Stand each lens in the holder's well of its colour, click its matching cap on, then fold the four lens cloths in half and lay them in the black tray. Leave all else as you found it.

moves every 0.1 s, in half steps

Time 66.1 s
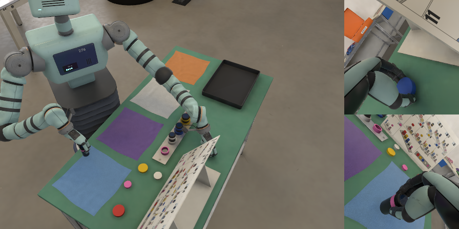C549 R402748415500600500582500443022t511521604i517556605m503556605e315735429 L541769423500600500438500578032t513483604i518439605m503438605e489721505

L496490503
L497482501t501475492i499519495m501510497
L498472504t500480495i499515497m501508498
L495464506
L490460511
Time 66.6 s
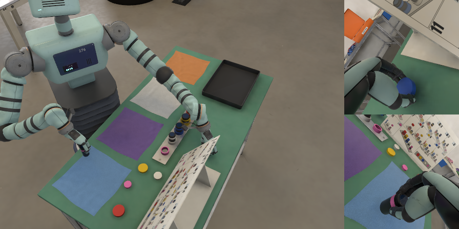C549 R402748415500600500582500443022t511521604i517556605m503556605e315735428 L541764424500600500438500578033t513484604i517439606m503438605e490721507

L483456516i500515496
L475454524t502476493i500516495
L469452532t503473492i500518495m501509497
L467448535t503470490i499519494m500510497
L463450535
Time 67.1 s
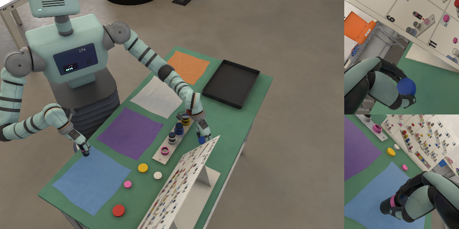C549 R402748415500600500582500443022t511521604i517556605m503556605e315735429 L534752430501600500438500578032t512484604i519440605m504438605e492724515

L461454534e509506531
L456462536500502500500
L449472537
L444480537501504503500
L440486537501506503500
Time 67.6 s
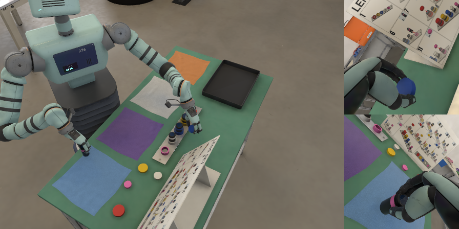C549 R402748415500600500582500443022t511521604i517556605m503556605e315735428 L521743439501600499439501579032t512484604i518440605m503438605e493728525

L437488538502506501500
L435490537502506501500
L435492537501506503500
L437492538501506503500
L443490535502506501500
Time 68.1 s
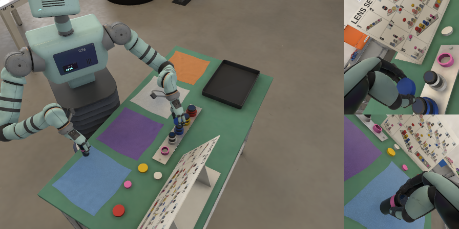C549 R402748415500600500582500443022t511521604i517556605m503556605e316735428 L504741449501600499443501582032t512484604i518440605m503438605e491733534

L450492529502506501500
L464494520
L478496514501502503500
Lt504474492i499517495
L496498503t503479495i499514496m501508498
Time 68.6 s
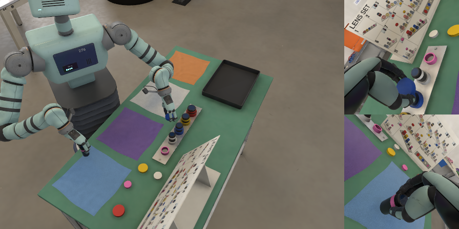C549 R402748415500600500582500443022t511521604i517556605m503556605e316735428 L496740454500600500446500584032t512484604i518440605m503438605e490734537

hold
L497496501m501507498
hold
B500500506
B500500517
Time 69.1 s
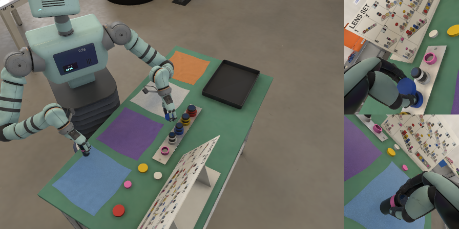C549 R403748415500600500583500444022t511521604i517556605m503556605e316735428 L496740455500600500445500584033t513484604i518440605m504438605e490734538

B500500529
B500500539
B500500549
B500500558
Rt505527490m500493498 B500500566
